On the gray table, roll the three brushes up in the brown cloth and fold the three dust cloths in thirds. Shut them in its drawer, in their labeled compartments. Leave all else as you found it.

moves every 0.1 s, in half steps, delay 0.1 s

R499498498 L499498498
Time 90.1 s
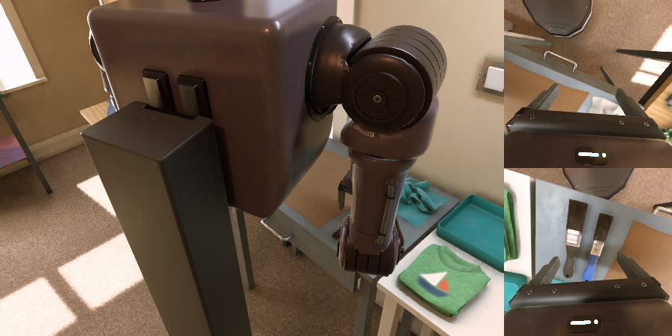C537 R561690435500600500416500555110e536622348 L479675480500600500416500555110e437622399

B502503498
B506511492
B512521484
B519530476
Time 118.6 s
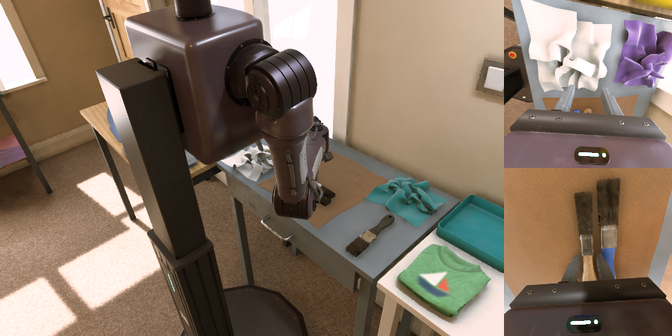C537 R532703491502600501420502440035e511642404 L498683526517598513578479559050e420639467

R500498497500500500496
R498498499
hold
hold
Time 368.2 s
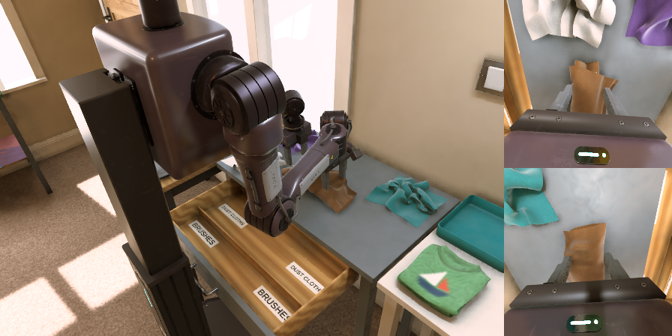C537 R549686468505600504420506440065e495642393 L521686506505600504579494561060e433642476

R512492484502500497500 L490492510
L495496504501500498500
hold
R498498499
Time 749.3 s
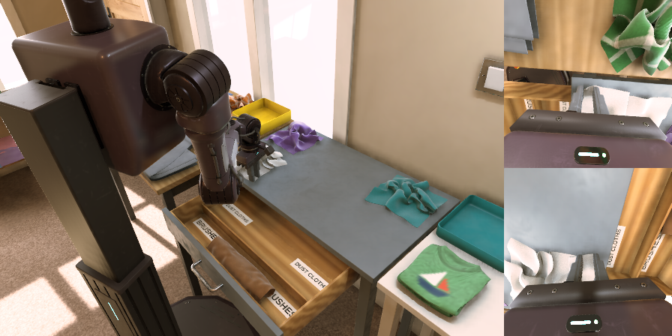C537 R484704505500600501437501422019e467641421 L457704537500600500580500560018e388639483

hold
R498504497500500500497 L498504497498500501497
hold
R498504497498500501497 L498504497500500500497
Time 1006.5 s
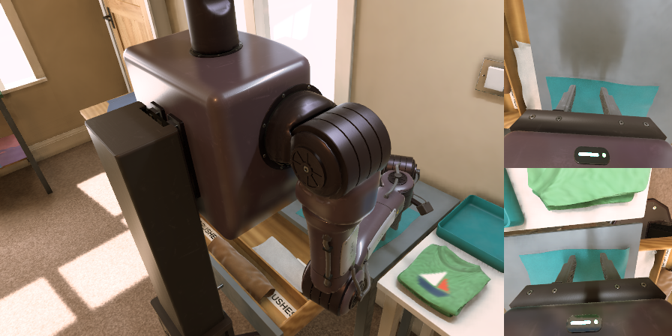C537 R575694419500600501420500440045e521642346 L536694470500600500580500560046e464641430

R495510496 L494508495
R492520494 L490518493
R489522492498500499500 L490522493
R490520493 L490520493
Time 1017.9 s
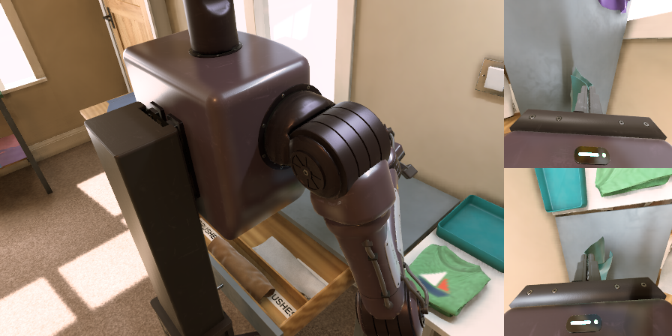C537 R576660431539587530431549447002e541638329 L538660482540587529569450552003e446642434

hold
hold
hold
hold
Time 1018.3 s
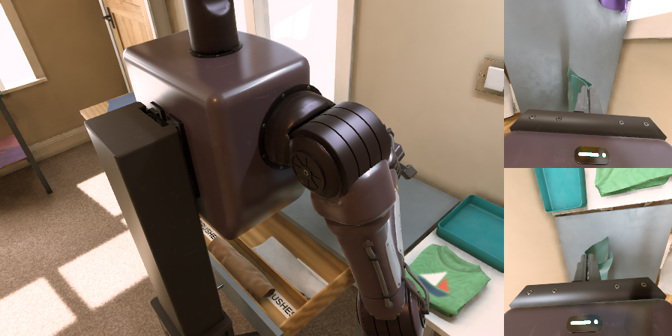C537 R576660431539587530431549447002e541638329 L538660481540587529569451552003e446642434

hold
hold
B498502500
B493508500
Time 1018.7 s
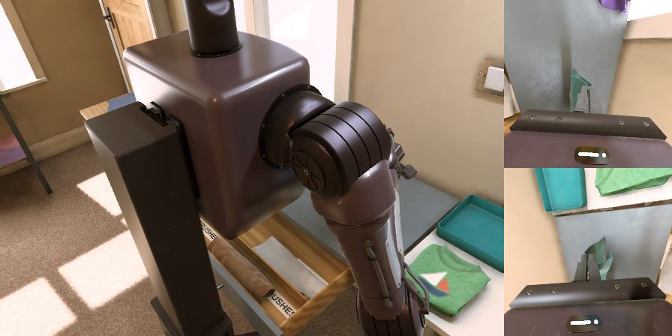C537 R576660431539587530431549447002e541638329 L538660481540587529569451553003e446642434

L496498499501500498500 B486515500
R492496501 B480523501
B474530501
B468536501
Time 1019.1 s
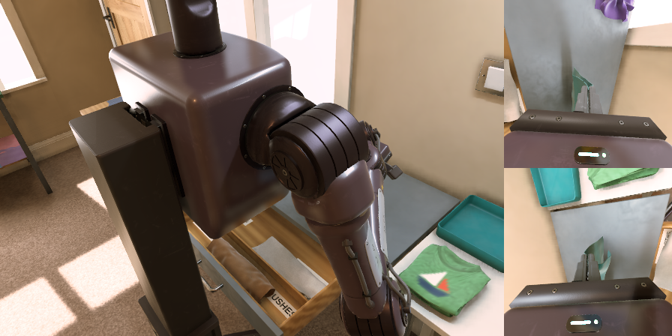C537 R564660433539587530431549447002e529638332 L525660484540587530569450552003e432642437

B463540501
B460545501
B458548500
B456549501
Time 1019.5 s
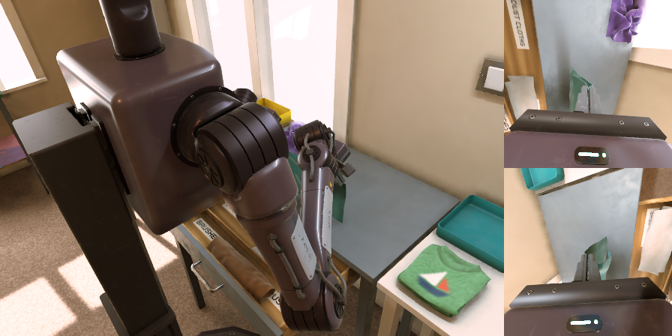C537 R538660438539587530431549447002e503638337 L499660489540587530569450552003e407642443

B455549501
B456549501
B458547501
B461544501
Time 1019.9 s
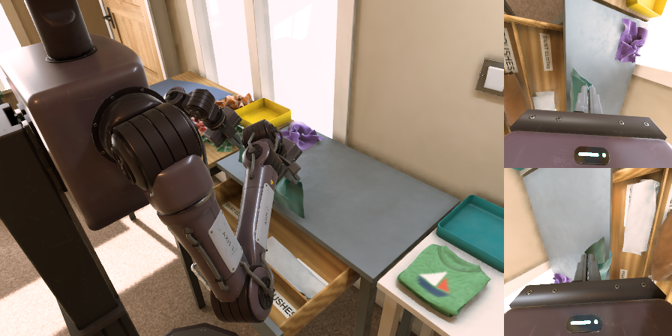C537 R509660444539587530431549447002e475638342 L470660495540587530569450553003e378642448

B464540501
B469535501
B474529501
B480523500
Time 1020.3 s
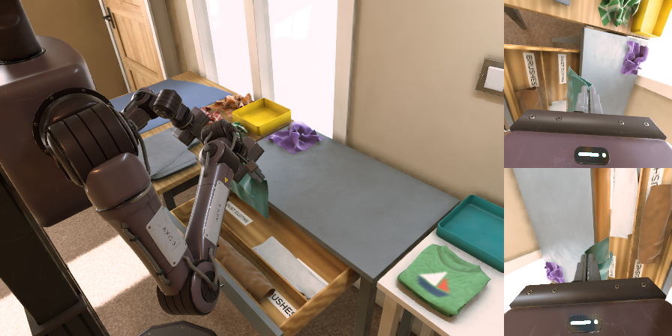C537 R490660449539587530431550447002e458638346 L451660499540587530568450553003e361642451

B486515500
B493507500
hold
hold
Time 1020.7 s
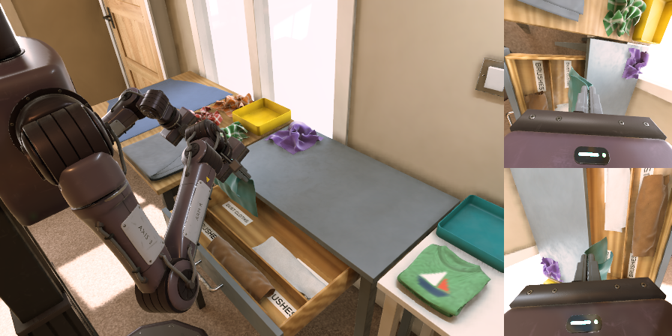C537 R482660450539587530431549447002e448638348 L443660500540587530568450553003e352642453

hold
L496498499
hold
hold
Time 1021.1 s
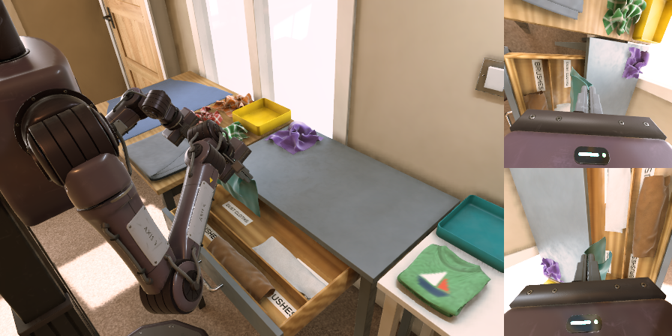C537 R483660450539587530431549447002e449638347 L444660500540587530569450553003e352642453

hold
hold
hold
hold
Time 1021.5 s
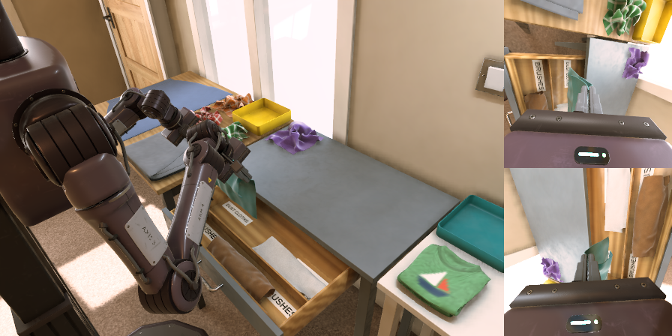C537 R483660450539587530431549447002e449638348 L444660500540587530569450553003e352642453

hold
hold
hold
hold
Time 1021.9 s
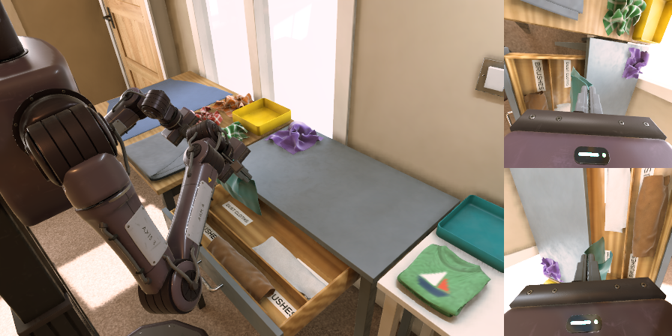C537 R483660450539587530431549447002e449638348 L444660500540587530569450553003e352642453

hold
hold
hold
hold
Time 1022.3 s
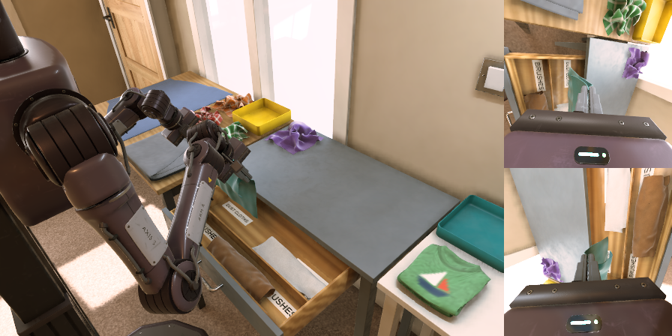C537 R483660450539587530431549447002e449638348 L444660500540587530569450553003e352642453

hold
hold
hold
hold
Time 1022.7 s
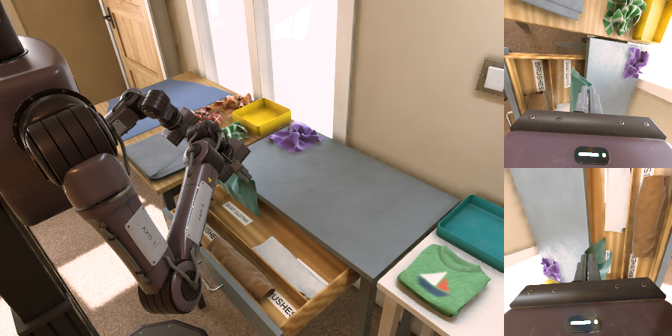C537 R483660450539587530431549447002e449638348 L444660500540587530569450553003e352642453

hold
hold
hold
hold
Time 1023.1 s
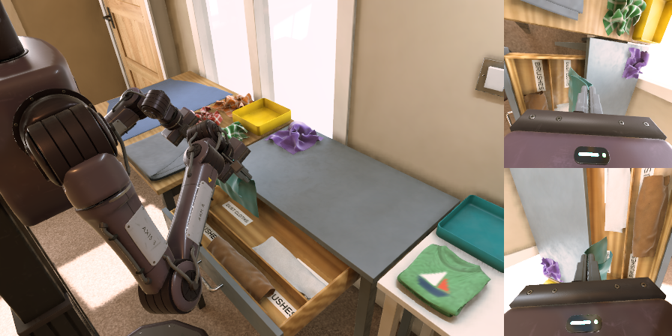C537 R483660450539587530431549447002e449638348 L444660500540587530569450553003e352642453

R498500499 L498500499
R498510499e499512502 L498510499e502512501
R498526499e499528502 L498526499e503528500
R498540499e500540500 L498540499e497538508
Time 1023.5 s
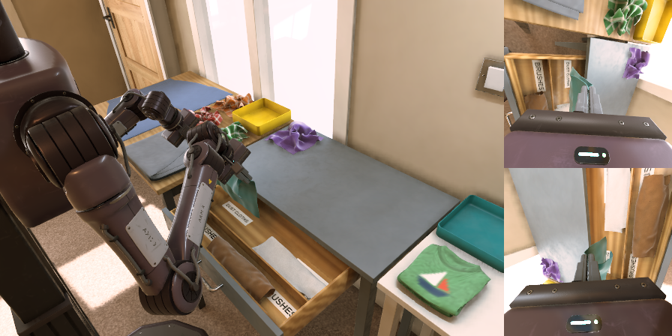C537 R483663450539587530431549447002e449641347 L444663500540587530569450553003e351645453

R498550499e504540498 L498550499e484538523
R498550499e504540498 L498550499e485538526
R498544499e500542500 L498544499e496540512
R497540498e498542503 L498540499e503542500
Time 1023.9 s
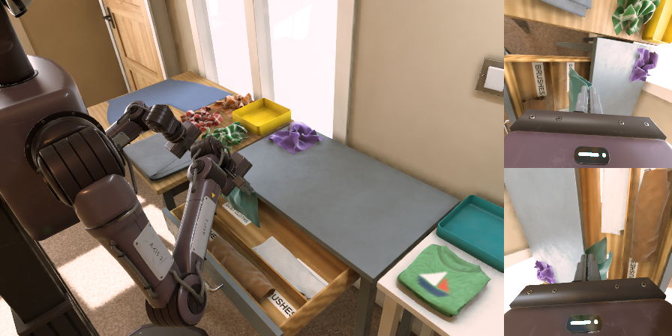C537 R483673450539587530431549447002e449648347 L444673500540587530569450553003e349651457

R498538496e498542503 L497538498e505542496
R500532497e496542505 L500532497e511544489
R498522499e494540508 L498520499e526542472
L498508499e520522480
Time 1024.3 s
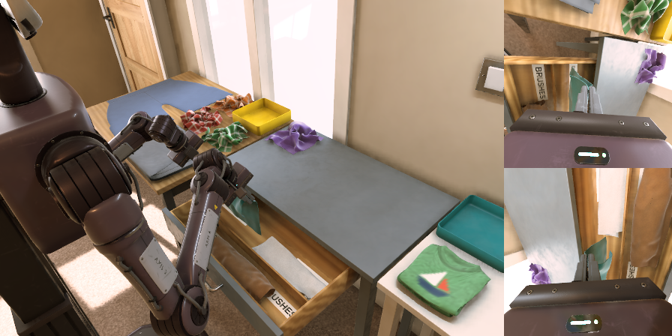C537 R483681450539587530431549447002e449659347 L444681500540587530569450553003e351663453

hold
hold
R498500499
hold
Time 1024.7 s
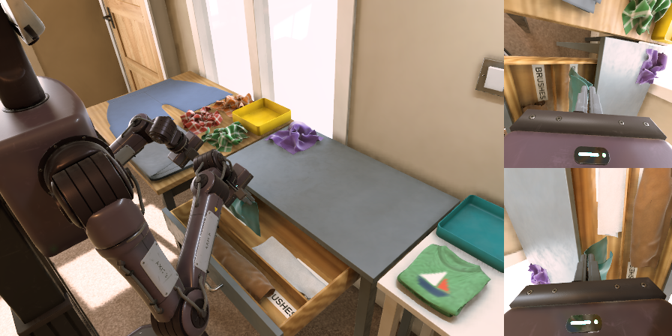C537 R482681450539587530431549447002e449660348 L444681500540587530569450553003e352663453

hold
hold
R492504494 L492504494
R484510488499500502500 L483508489499500502500
R478512486 L480510487498500503500
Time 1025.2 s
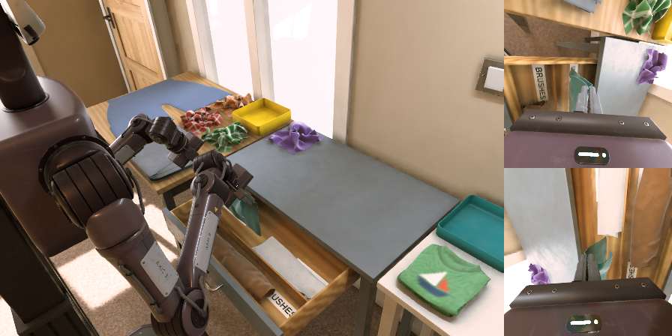C537 R482682449539587530431549447002e448659346 L443682499540587530569450553003e350663453

R478512486499502502500 L481512488
R481512485499502502500 L483512489500502503500
R481512488498502503500 L481514488499502504500
R485518491496500505500 L486520489496500505500
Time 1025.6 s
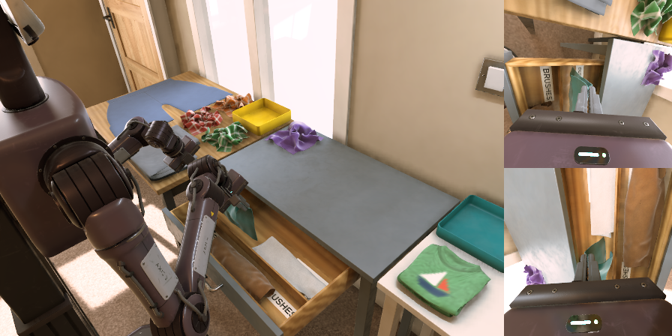C537 R478685446538588529430548447002e449659343 L439684497538588529570452553003e346663452

R489524491495500506500 L489524491495500506500
R492528491495500506500 L491528493495500506500
R492528494495500506500 L492528494495500506500
R503524502495500506500 L502524501495500506500
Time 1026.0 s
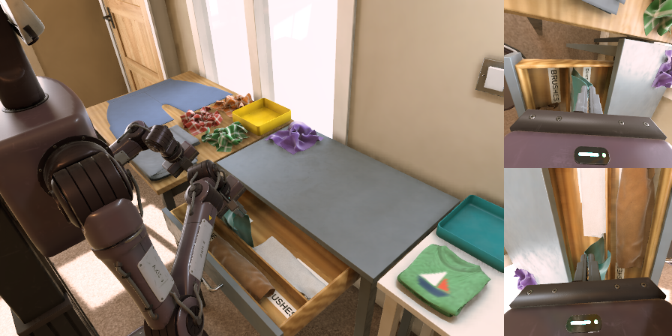C537 R475691444534591525428542445002e445660343 L437691495534591526572458555003e345663451

R513518510496500505500 L514520511496500505500
R517518513498500503500 L519518515498500503500
R519518515499500502500 L519516515
R520518513 L520516513
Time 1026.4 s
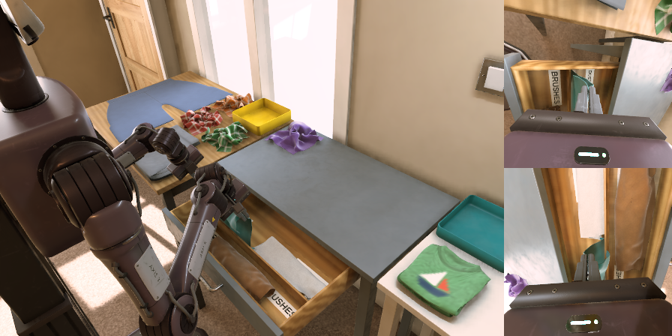C537 R478695447531592523426538444002e443661348 L440695498531592523574462556003e349663455

R519518512502500497500 L517518513502500497500
R517518513505500494500 L517518513505500494500
R517518513505500494500 L517518513505500494500
R519518512505500494500 L517518513503500492500
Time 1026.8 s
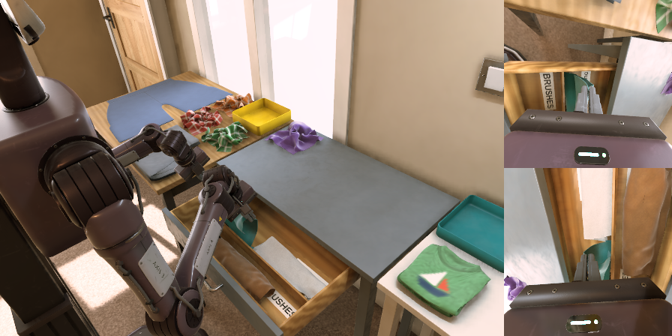C537 R483700450533591525427541445002e448660349 L444700501532591525573459555003e344659470

R519518512505500494500 L519518512503500492500
R519520512505500494500 L519518512505500494500
R517518513506500495500 L519518512505500494500
R517518513506500495500 L517516513506500492500
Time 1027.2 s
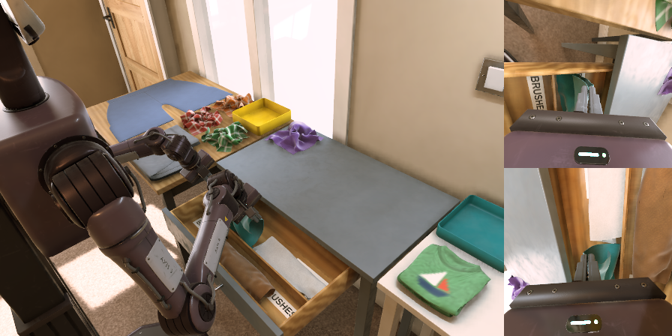C537 R487704453537589527429546446002e454658349 L448704504536589528571454554003e341655480

R517518513506500492500 L516516512507500491500
R519516512507500491500 L517516513507502491500
R519516512507500491500 L519516512507500491500
R519516512507498491500 L519516512507500491500
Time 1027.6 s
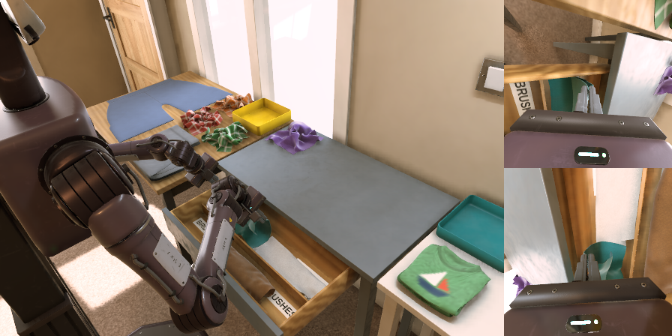C537 R491708456542585531432552449002e459656349 L452708507541586531568448552003e341651485

R517516513507498491500 L516516512507500491500
R516516512507500491500 L516514512507500491500
R515514509507500491500 L516514512507500491500
R511508506 L509508507
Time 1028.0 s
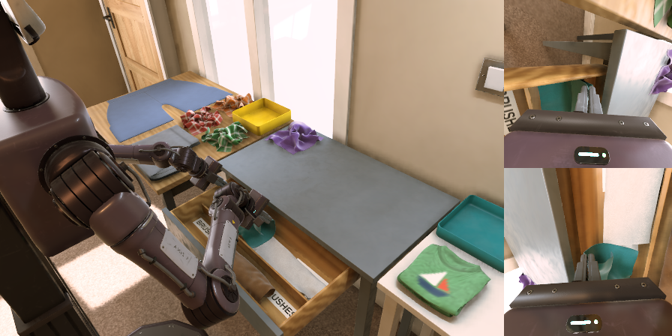C537 R495712459547581535436559451002e464653350 L456712510547581536564441549003e342649489

hold
hold
hold
hold
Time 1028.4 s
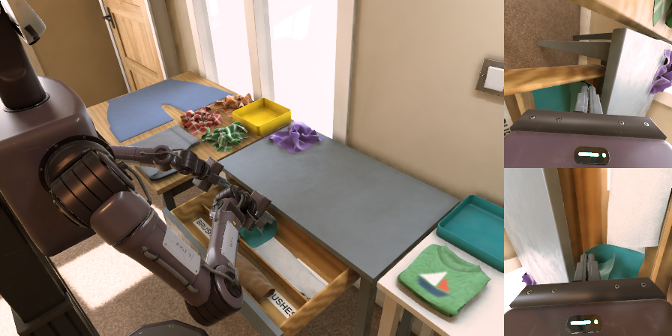C537 R496713460549579537437562452002e466652351 L457713511549579537563439548003e342649490

hold
hold
L498498499501500498500
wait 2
L500500497
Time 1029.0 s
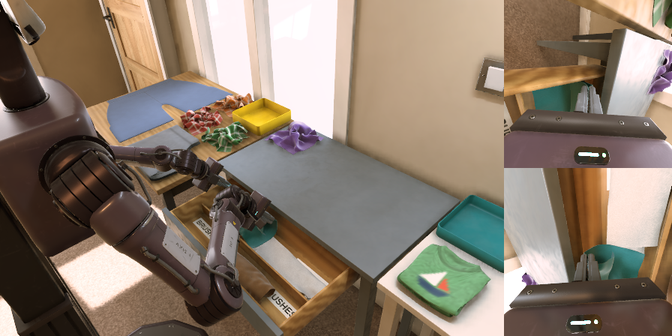C537 R496713460549579537437561452002e466653351 L457713511549579538563438548003e342649490

hold
hold
hold
R503506502504500495500 L503504500499500502500
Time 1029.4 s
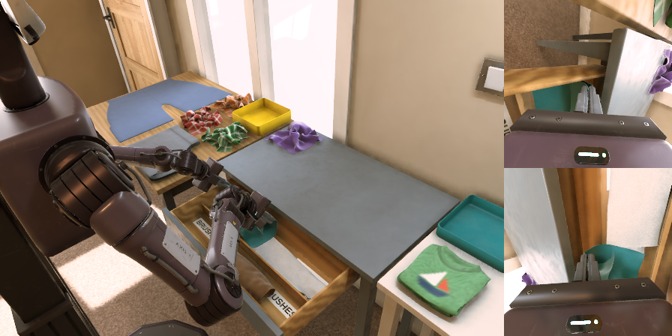C537 R496713460549579537437561452002e466653351 L457713511549579537563438548003e342649490

R506514505506500492500 L504508501498502503500
R508518506506500492500 L506510502498500503500
R509516507506500492500 L506512502498500503500
R508516506507500491500 L504512501498500503500
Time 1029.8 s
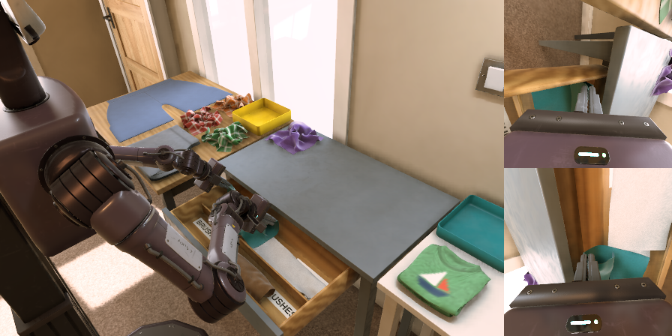C537 R498717462553574540441567455002e467652353 L459716512547581536564441549003e345650489

R508516503506500492500 L502510501498500503500
R496514495499500502500 L495512496495500506500
R484512488493500512500 L489514489491500511500
R479514484489500517500 L484516488490500513500
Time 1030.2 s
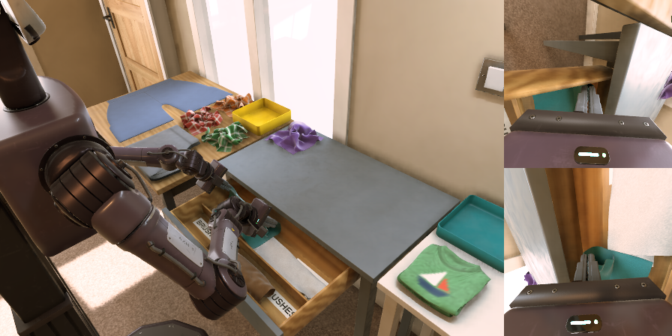C537 R498720462554574541441567455002e468652354 L458718512544584533567445550003e346651488

R482512484489500514500 L484514488491500511500
R489506489493500509500 L489508491494500508500
L495502496
hold
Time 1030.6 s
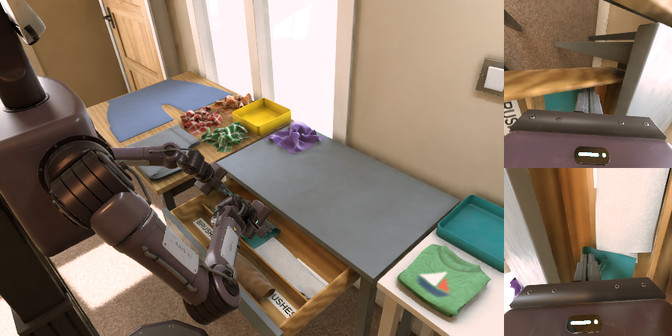C537 R495722459547581536435559451002e464654352 L456721510538588528570453553003e348653486

hold
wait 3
R491502493495500506500 L492504494496500505500
R483506487489500514500 L484510488493500509500
R478508486487500517500 L481512485491500511500
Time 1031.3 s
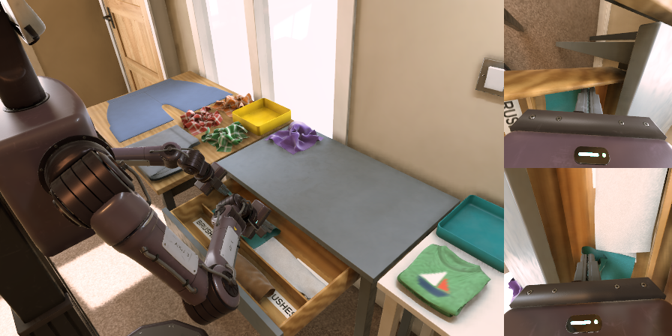C537 R494723459544583534433555450002e462655353 L455722509536590527571456554003e349654484

R479508484487502517500 L481510485491500511500
R481508485488502516500 L483510487491500511500
R481508485488500516500 L483512487491500511500
R481512482487500517500 L482514484490500513500
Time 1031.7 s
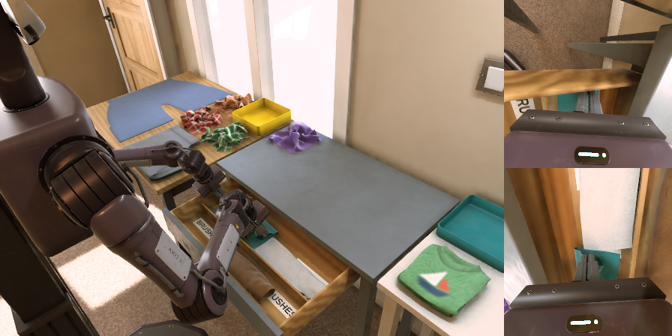C537 R490724456534590526428543446002e457657354 L451724507529593521574464556003e350655482

R479514484485500519500 L479514484489500517500
R478516483485500519500 L478516483488500519500
R479514484488500516500 L481514482488500516500
R486510489493500509500 L489508489
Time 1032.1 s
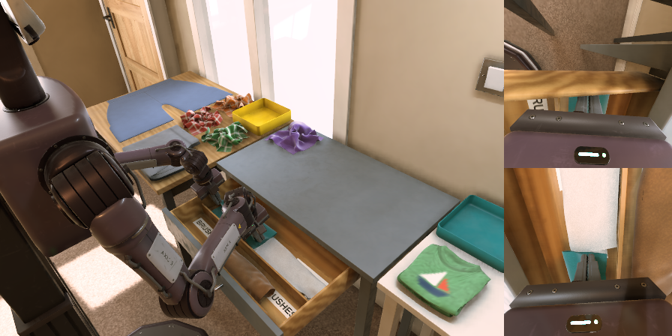C537 R486727453521596516423527442002e449660359 L447728503518597514578477559003e355658477

R495500496498500503500 L495500496498500503500
hold
hold
L500500497
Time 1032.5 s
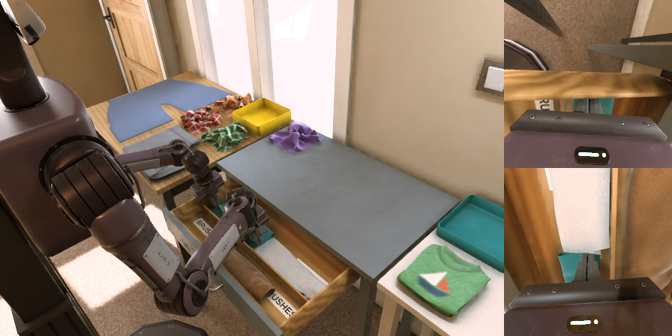C537 R484729452517598513422521441002e447661361 L446729502514599510579483559003e357659475

hold
hold
R501498498
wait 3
R498498496499500502510 L498496499501500498514
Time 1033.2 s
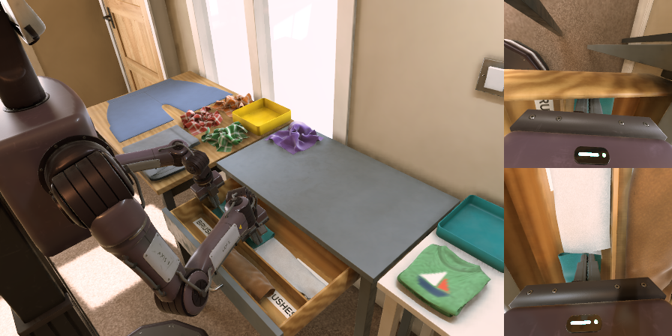C537 R484729452517598513422521441002e447661361 L446729502514598510579483559003e357659475

R496498495498498503500 L497496498504500498509
R495498496 L497496498505500496500
R495496496501500498500 L497496498504500495500
R495496496502500497500 L495496496502500497500
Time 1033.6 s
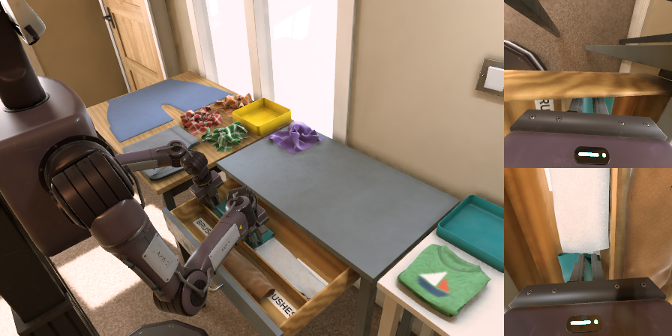C537 R484728451516598512422520441012e446661361 L445729502516598513578479559017e354658476

R495494494502500497500 L494492495502500497500
R492488491504500495500 L491488493502500497500
R487482490 L489480489502500497500
R487470490501500498500 L487470490502500497500
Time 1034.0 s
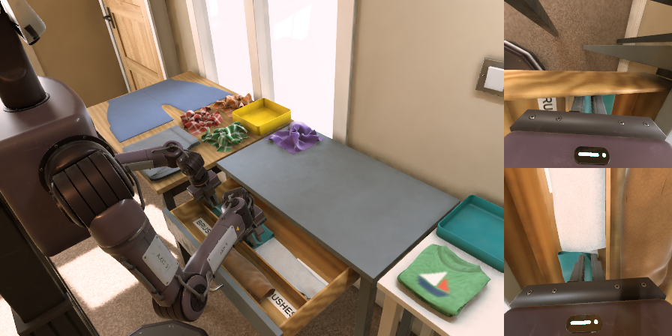C537 R482726450519597514423523441012e446661357 L444726500519597514578476558012e350658476

R491458493 L491460493
R492448494 L494448495
R495442496 L498440493
R498446499499500502500 L508444483499500502500
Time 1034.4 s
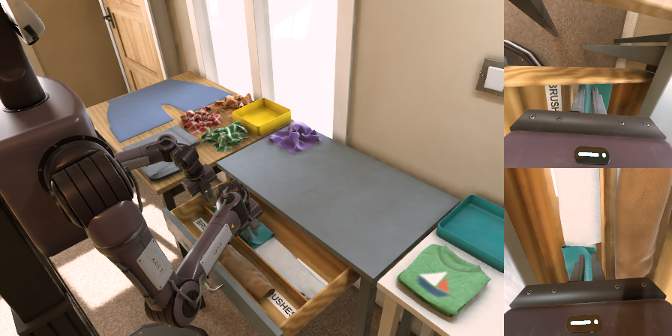C537 R480715449519597514423524441012e441662357 L442715499520597515577475558012e351660470

R500452503498500503500 L519452472498500503500
R499456504498500503500 L527454468496500505500e575514416
R499458504498500503500 L527458468498500506500e570506420
R499474502 L516474477
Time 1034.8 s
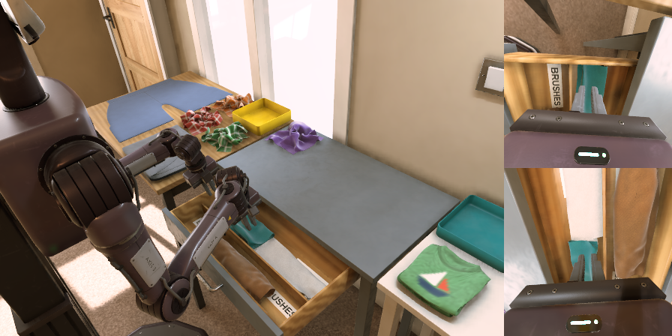C537 R481705450517598513422521441012e436663363 L447705493517598513578479559012e365663453

R497490500
hold
hold
hold
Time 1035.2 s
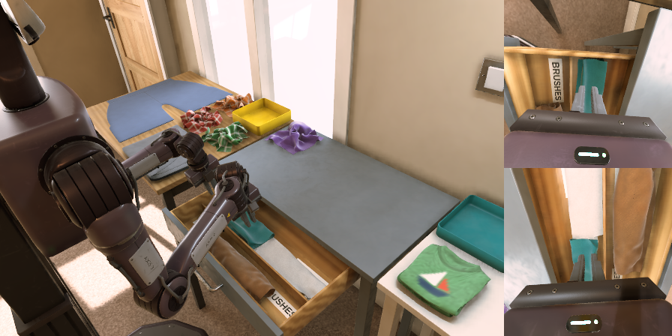C537 R480704450516598513422521441012e435663364 L448704492517598513578479559012e366663452

hold
L501498498
hold
L501498498
hold
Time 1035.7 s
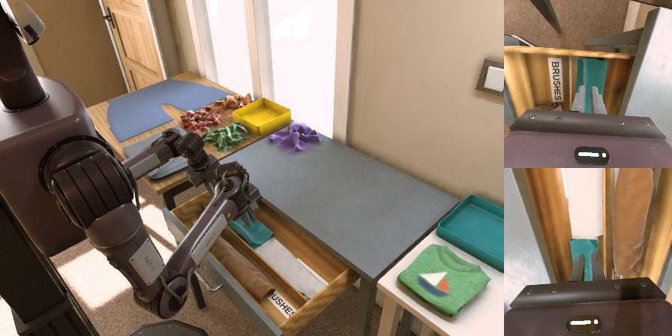C537 R480704450516598512422521441012e435663363 L448704492517598513578479559012e366663452

hold
L498498499
R499488504501500498524 L500488500500500497524
R500468513504502495500 L504468498502498494500
R500454520505502494500 L508456496505498494500
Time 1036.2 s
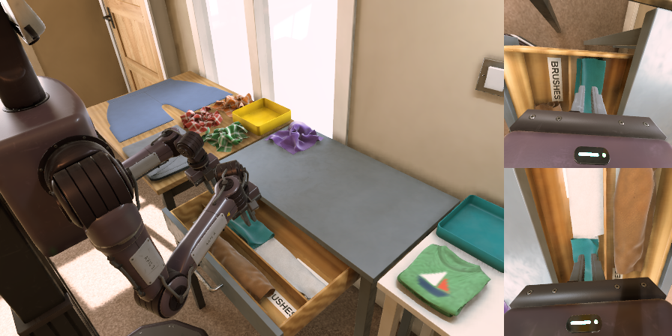C537 R481701451518597513422523441012e436663364 L449701492519597514577477559012e368663450

R500452523506500492500 L507452498505500494500
R500452523506500492500 L508452499505500494500e510498480
R501452521506500492500 L510452497506500492500
R499462517 L505462496
